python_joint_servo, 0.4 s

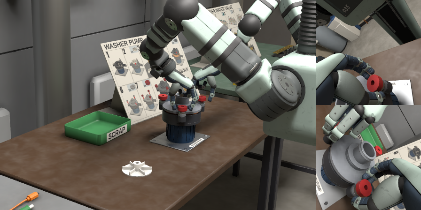R joints 145 22 59 138 49 8 1, 390 -52 136, -1 -1 -100, 93 37 -1, 36, tips 13 15 104, 20 63 105, 5 63 105, -8 34 56. L joints 136 19 39 101 12 -66 -126, 393 72 137, -1 0 -100, 78 62 -1, 36, tips 12 -15 105, 20 -64 105, 6 -63 105, -8 -34 55. Torso joints 657. Base. Camera -330 1405 643, 49 -81 -32, -85 -53 3
right.servo_j([2.526, 0.387, 1.035, 2.408, 0.860, 0.134, 0.010])
right.gripper.move(0.036)
right.move_thumb(0.013, 0.015, 0.104)
right.move_index(0.020, 0.063, 0.105)
right.move_middle(0.005, 0.063, 0.105)
right.move_ring(-0.008, 0.034, 0.056)
left.servo_j([2.376, 0.334, 0.673, 1.769, 0.213, -1.161, -2.192])
left.gripper.move(0.036)
left.move_thumb(0.012, -0.015, 0.105)
left.move_index(0.020, -0.064, 0.105)
left.move_middle(0.006, -0.063, 0.105)
left.move_ring(-0.008, -0.034, 0.055)
torso.move(0.657)
base.move(0.000, 0.000, 0.000)

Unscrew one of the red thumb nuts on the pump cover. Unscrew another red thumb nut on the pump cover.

right.servo_j([2.613, -0.005, 1.080, 2.280, 1.109, -0.149, 0.876])
right.gripper.move(0.025)
right.move_thumb(0.013, 0.020, 0.104)
right.move_index(0.020, 0.057, 0.105)
right.move_middle(0.005, 0.057, 0.105)
left.servo_j([2.443, -0.055, 0.453, 1.615, 0.001, -1.473, -2.729])
left.gripper.move(0.024)
left.move_thumb(0.012, -0.021, 0.105)
left.move_index(0.020, -0.057, 0.105)
left.move_middle(0.006, -0.057, 0.105)
left.move_ring(-0.008, -0.034, 0.056)
